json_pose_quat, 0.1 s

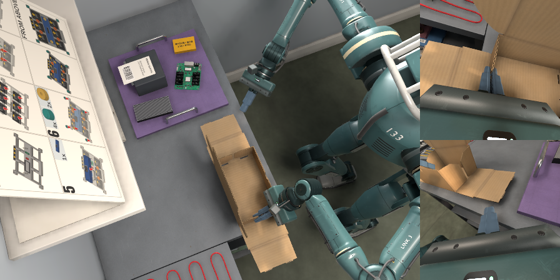R 426 -265 852, 68 54 -50, 63 -78 1, 0. L 508 107 857, 68 1 -73, 6 -100 4, 3. Base. Camera 688 388 2301, -7 -37 -93, -95 30 -4
{"right": {"position": [0.426, -0.265, 0.852], "rotation": [0.161, -0.817, -0.290, -0.471], "gripper": 0.000}, "left": {"position": [0.508, 0.107, 0.857], "rotation": [0.009, 0.930, 0.036, 0.367], "gripper": 0.003}, "base": [0.000, 0.000, 0.000]}

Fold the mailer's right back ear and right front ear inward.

{"right": {"position": [0.443, -0.255, 0.842]}, "left": {"position": [0.508, 0.109, 0.855], "rotation": [0.031, 0.928, 0.045, 0.367], "gripper": 0.000}}
